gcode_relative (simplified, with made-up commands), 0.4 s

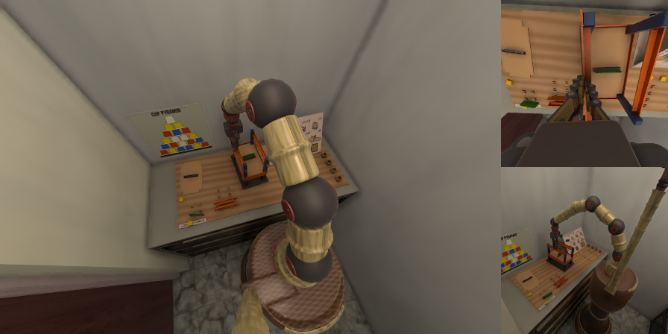R 664 94 286, -4 0 -100, 8 -100 -1, 2. Base. Camera 48 175 1053, 51 -14 -85, -26 -96 0

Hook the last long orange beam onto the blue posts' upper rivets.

G91 G1 X-3.2 Y-1.5 Z-14.7 A0.0 B-1.8 C0.0 S0.0
